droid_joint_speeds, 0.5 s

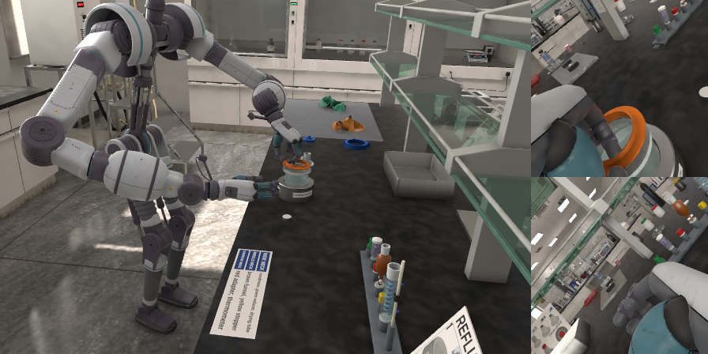R joints 21 60 -41 104 55 12 84, 635 -243 942, 34 93 -12, 94 -34 -1, 51, tips 22 22 153, 30 94 155, 6 94 155. L joints 61 36 -71 116 23 -79 64, 619 8 925, 4 -1 -100, -98 18 -4, 2, tips 23 -41 133, 27 -70 136, 9 -56 78. Torso joints 547. Base. Camera 1139 -1455 1512, -36 85 -39, 92 40 3

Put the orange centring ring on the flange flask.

[0.00, 0.00, 0.00, 0.00, 0.00, 0.00, 0.00, 0.57, 0.000, 0.000, 0.000, 0.000, 0.000, 0.000, 0.000, 0.000, 0.000, -0.03, 0.00, -0.03, -0.01, -0.12, 0.02, 0.01, 1.00, 0.000, 0.000, 0.000, 0.000, 0.000, 0.000, 0.000, 0.000, 0.000, 0.000, 0.000, 0.000, 0.000]
